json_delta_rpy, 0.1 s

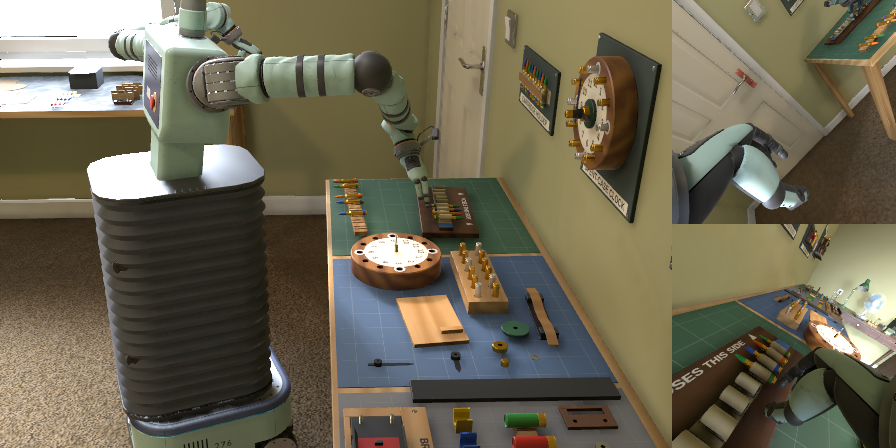R 525 -318 40, 28 -12 -95, -39 -92 0, 13, tips 12 21 105, 13 57 105, 6 37 62. L 301 420 202, 0 1 -100, -94 34 0, 26, tips 13 -12 104, 13 -66 105, 5 -36 62. Base. Camera -285 -1783 753, 33 84 -42, 93 -37 -1

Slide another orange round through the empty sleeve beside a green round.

{"right": {"position": {"x": -2.6, "y": 2.7, "z": 7.5}, "rotation": {"roll": 0.0, "pitch": 0.0, "yaw": -4.2}}}
